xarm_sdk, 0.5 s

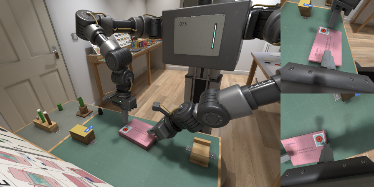R 475 -188 853, 12 0 -99, -2 -100 0, 0. L 476 -46 852, -2 -75 -66, -100 3 0, 0. Camera 839 213 1265, -69 -56 -46, -59 80 -8
right.set_servo_cartesian([475.4, -188.3, 853.3, 179.9, -6.6, -1.4])
right.set_gripper_position(0)
left.set_servo_cartesian([475.8, -46.2, 852.3, -179.7, -48.7, -91.9])
left.set_gripper_position(0)

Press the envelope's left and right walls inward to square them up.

right.set_servo_cartesian([473.5, -206.6, 834.1, 179.7, -24.7, -1.4])
right.set_gripper_position(2)
left.set_servo_cartesian([474.5, 1.9, 823.2, -180.1, -47.8, -91.3])
